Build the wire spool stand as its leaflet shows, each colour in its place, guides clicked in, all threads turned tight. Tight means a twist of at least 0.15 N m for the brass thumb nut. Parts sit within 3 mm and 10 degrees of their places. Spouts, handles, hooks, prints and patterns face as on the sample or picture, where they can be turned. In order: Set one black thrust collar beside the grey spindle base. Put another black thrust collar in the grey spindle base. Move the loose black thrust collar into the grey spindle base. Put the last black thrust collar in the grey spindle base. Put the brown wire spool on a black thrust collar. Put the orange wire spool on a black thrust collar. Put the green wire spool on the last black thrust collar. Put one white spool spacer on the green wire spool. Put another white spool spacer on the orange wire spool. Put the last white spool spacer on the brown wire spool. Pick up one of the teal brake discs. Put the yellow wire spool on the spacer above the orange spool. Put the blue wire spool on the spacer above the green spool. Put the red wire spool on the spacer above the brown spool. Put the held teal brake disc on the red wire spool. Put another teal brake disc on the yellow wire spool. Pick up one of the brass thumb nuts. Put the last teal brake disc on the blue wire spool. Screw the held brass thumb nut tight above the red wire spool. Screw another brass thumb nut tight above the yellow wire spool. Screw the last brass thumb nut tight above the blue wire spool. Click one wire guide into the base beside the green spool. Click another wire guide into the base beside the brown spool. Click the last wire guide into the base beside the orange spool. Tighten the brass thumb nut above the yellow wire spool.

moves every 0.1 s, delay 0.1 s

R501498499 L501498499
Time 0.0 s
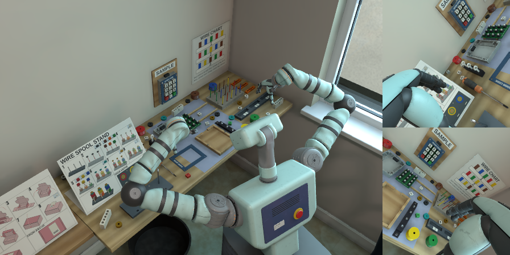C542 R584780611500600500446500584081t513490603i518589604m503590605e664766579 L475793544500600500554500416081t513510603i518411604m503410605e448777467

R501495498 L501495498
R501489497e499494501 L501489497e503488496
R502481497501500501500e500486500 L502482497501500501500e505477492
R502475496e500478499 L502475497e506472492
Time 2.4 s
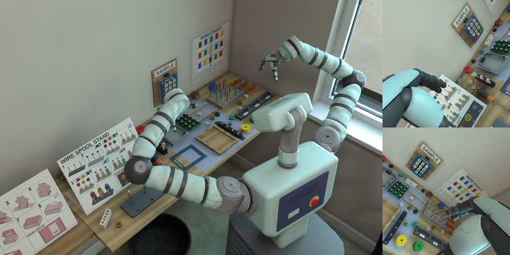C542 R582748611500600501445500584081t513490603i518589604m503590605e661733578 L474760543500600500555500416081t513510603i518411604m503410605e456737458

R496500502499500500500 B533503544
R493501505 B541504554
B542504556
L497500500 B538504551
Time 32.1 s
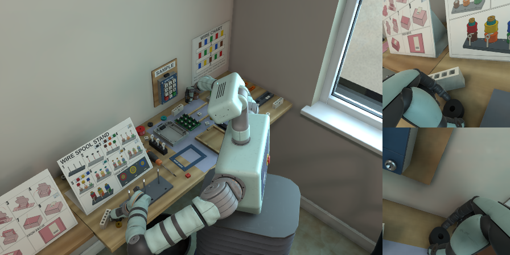C542 R494859707473595487457500590016t513519605i513559606m505536562e560797636 L420859500492595530596500526017t513482605i513440605m505463563e458793423

Rt500507498i501494499m500500499 L500500499t500495500i500505500
Rt500511497i501490497m500500497 Lt500497499i500502499
Rt500512497i501488497 Lt500493498i500505498m500500499
Rm500500497 Lt500489497i501509498m500500497
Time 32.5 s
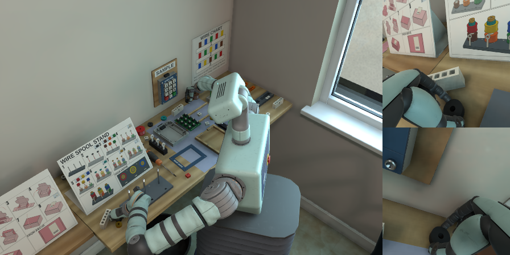C542 R494859707473595486457501590014t513520605i513558605m506536560e560797636 L420859500492595530596500526016t513481605i513442605m505464562e458793423

R500497499t500512497m500500497 Lt501488497i502510498
R500492499 Lm500500497
R501483499t500509498i501491498m500500497 Lm500500497
R503470497t500506499i501494499 Lt500489498
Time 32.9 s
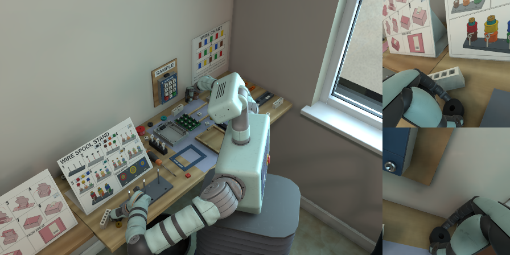C542 R494857707473595486457501590014t513521604i512558605m506536557e561795637 L420859500492595530596500526014t513479604i513443605m506464559e458793423

R505460495500499501500t500505499m500501498 Lm500500497
R511456489500496501500t500507499 Lt500490498
R519459482500493500500t500508498i501492498 Lm500500497
R526470473500489500500t501509498i502491498 Lt501489497i501511497
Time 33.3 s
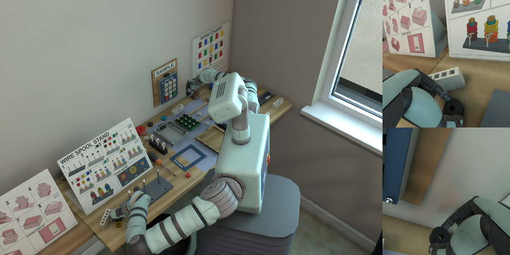C542 R497841704473595486454500589015t513520605i512558606m506537555e574781639 L420859500492595530596500526014t513479604i514443605m506464556e458793423

R530482465499486500500t501510498i502490498m500500499 Lm500499498
R529489459499485500500t501511497i502489497
R522493455499484500500t501512497i501488497 Lt500492498i500508498m500499499
R510494452500483500500m500500499 Lt500495499i500505499
